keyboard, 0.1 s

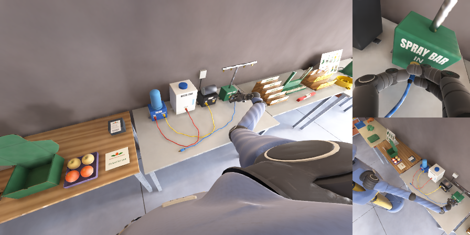R 564 830 976, -29 65 70, 79 -25 56, 0, tips 0 -14 161, 15 0 157, -15 16 162. Base. Head -24 49. Camera 889, 0 76 65, 100 0 0

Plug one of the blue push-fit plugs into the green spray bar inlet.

> w1 thumb 0 1 -1 index 0 0 -1
